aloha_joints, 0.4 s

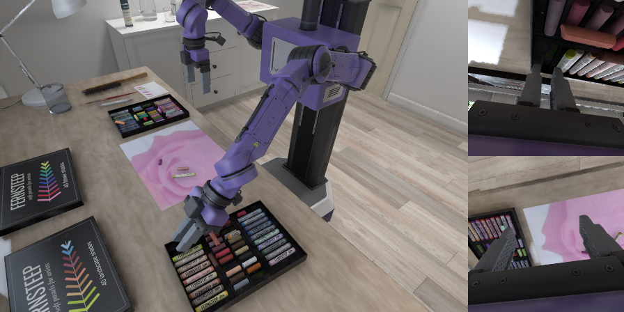R joints 131 22 65 90 96 102 -154, 485 -59 176, 0 0 -100, 0 100 0, 94. L joints 115 4 -21 53 65 -35 -42, 777 371 42, 67 -6 -74, 7 100 -2, 18. Torso joints 567. Camera 882 729 581, -44 -63 -64, -82 57 0
[2.000, 0.074, -0.366, 0.923, 1.127, -0.614, -0.734, 0.19, 2.295, 0.385, 1.135, 1.576, 1.682, 1.779, -2.686, 1.00, 0.567]

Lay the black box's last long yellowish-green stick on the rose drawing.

[1.992, 0.085, -0.368, 0.908, 1.125, -0.626, -0.728, 0.19, 2.294, 0.384, 1.135, 1.575, 1.682, 1.780, -2.687, 1.00, 0.567]
